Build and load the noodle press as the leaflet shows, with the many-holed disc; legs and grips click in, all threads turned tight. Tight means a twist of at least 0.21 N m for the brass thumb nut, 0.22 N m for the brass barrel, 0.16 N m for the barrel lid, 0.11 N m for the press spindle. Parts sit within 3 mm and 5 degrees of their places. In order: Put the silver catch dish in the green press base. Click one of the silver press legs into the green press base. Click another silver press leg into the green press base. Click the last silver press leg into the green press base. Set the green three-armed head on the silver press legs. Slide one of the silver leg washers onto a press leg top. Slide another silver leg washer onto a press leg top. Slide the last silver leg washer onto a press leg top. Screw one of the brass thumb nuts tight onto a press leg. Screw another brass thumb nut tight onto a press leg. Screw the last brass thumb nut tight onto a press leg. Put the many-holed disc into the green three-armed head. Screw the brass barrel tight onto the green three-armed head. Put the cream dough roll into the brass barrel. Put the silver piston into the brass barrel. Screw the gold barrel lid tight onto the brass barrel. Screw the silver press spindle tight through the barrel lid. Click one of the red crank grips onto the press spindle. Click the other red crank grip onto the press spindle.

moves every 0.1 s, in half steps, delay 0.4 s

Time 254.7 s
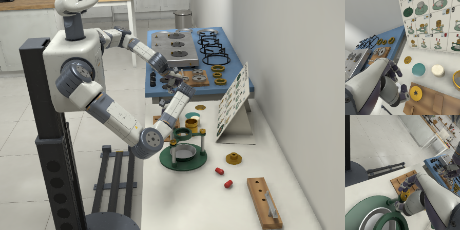C527 R483723656499600501444499583032t517526624i524569625m507576626r490540566l479539559e465692568 L489716728500600500434500425012t517472607i517434608m507456574r490460566l479461559e418654772

R464498480
R461500472i500501500
R454500479t507504500
R476500461t508508500
R514500445t506509499
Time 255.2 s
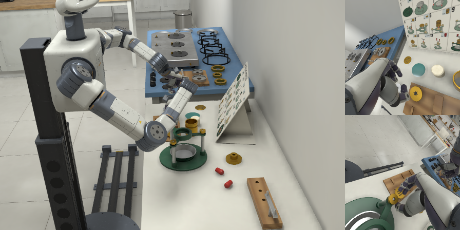C527 R484723665500600500444500583031t512523624i523569625m506568625r490540566l479539559e467692575 L489717728499600500434500425012t517472607i517434608m507456574r490460566l479461559e419654772

R537502476t501502500
R544502521t499499500
R557500536
R559500532t498499500m499493498
R518500540i499495499m499495498
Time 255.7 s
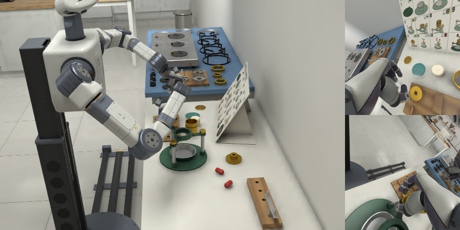C527 R479723655500600501444500583030t517525624i523570625m506569625r490540566l479539559e463694565 L489717728500600500434500425012t517472607i517434608m507456574r490460566l479461559e418654772

R469500545i499492499m500499500
R454498515i500498500
R464498478
R461500472i500501500
R455500483t508504500
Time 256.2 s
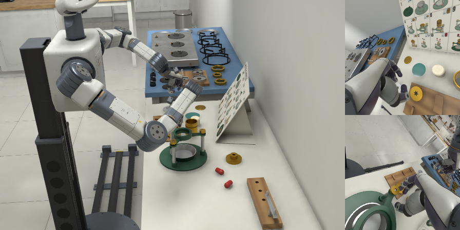C527 R489723662499600500444499583031t515524624i524571626m506569625r490540566l479539559e468690574 L489717728499600500434500425012t517472607i517434608m507456574r490460566l479461559e418654772

R480502484t509508500
R514502481t507510499
R531502491t501503500
R528500505t498500500
R515500508t497498500
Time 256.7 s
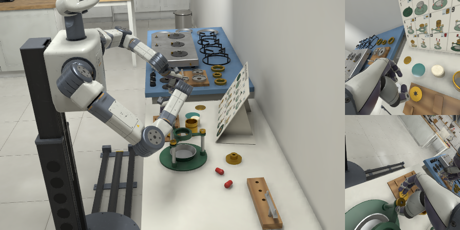C527 R479723660500600500444499583037t512517625i524569625m506569625r490540566l479539559e464694570 L489717728499600500434500425012t517472607i517434608m507456574r490460566l479461559e418654772

hold
hold
hold
hold
R502502500500502500500
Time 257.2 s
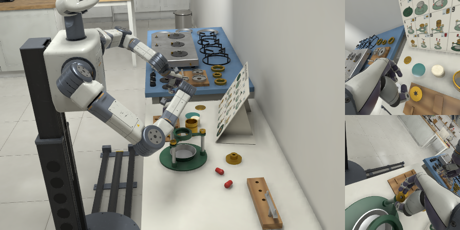C527 R483724659499600500444499583029t516525624i524569625m506569625r490540566l479539559e465692570 L489717728499600500434500425012t517472607i517434608m507456574r490460566l479461559e418654772

R502502500500506500500t500505500i500495500m500495500
hold
Ri500495500m500495500
Rt500504500i500495500m500500499
Rt501514496i499493498m500492497r500500498l500500499
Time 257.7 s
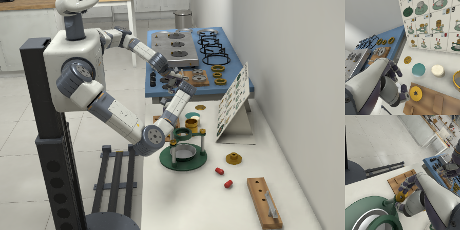C527 R483724660500600500445499583030t515524624i524569625m506569625r490540566l479539559e465692570 L489717728500600500434500425012t517472607i517434608m507456574r490460566l479461559e418654772

R500500500t503529488i498486495m499485493r500500497l501500498
R500500500500502500500t504532486i498485494m499483493l501501497
R500500502500516500500t503528489i498487495m499485494r500500497
R498498502500528500500t503528489i497486495m500485494r500500497l501500497
R498498502500534500500t504530488i497485495m500485494l500500498
R500500502500536500500t505532486i497484494m500484493r500500497l500500498
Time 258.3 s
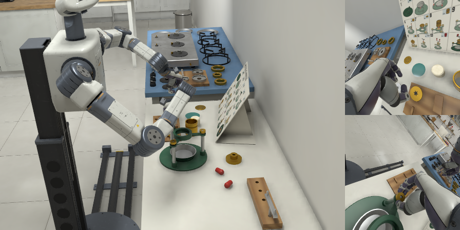C527 R484724659500600500446499584020t515530624i524564625m506565625r490540565l479539559e465693570 L489717728500600500434500425012t517472607i517434608m507456574r490460566l479461559e418654772

R500500502500536500500t506534484i497483494m499483492l500500498
R500500502500538500500t506538481i496482493m499481491r499500497l500501498
R500498502500538498500t507540480i496481492m499480490l500501498
R500498502500536498500t507539480i496480492r500501498l500501498
R500500502500536500500
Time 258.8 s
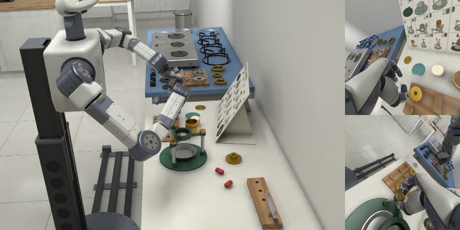C527 R483724660499600500471500596018t514530624i524563625m506563625r491540560l479540554e462695566 L489717728500600500434500425012t517472607i517434608m507456574r490460566l479461559e418654772

R502500502500536500500
R502498502500538500500r499501499l500501499
R502498502500538498500
R502500502500538498500
R502500502500536500500r500502499
